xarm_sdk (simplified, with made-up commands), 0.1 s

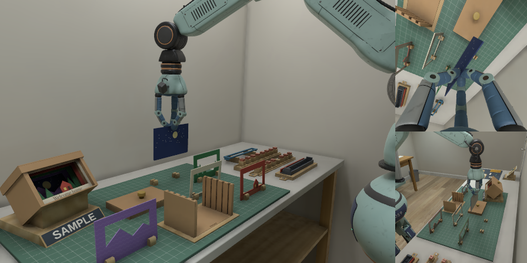R 552 156 209, 1 -2 -100, 100 0 1, 0, tips 0 -10 146, 5 3 146, -6 3 146. Base. Camera -72 778 349, 63 -75 -17, -76 -65 2
arm.set_servo_cartesian([551.7, 156.4, 209.4, 179.6, 1.0, 90.2])
arm.set_gripper_position(0)
arm.move_thumb(0.0, -9.6, 145.8)
arm.move_index(5.5, 3.4, 145.9)
arm.move_middle(-5.6, 3.3, 146.0)
base.move(0.0, 0.0, 0.0)

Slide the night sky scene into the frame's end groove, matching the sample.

arm.set_servo_cartesian([505.2, 186.0, 213.3, 180.0, 1.8, 90.1])
arm.move_thumb(0.0, 2.6, 139.1)
arm.move_index(-9.4, -5.2, 135.2)
arm.move_middle(9.7, -5.6, 135.1)
base.move(-0.1, -0.1, 0.0)
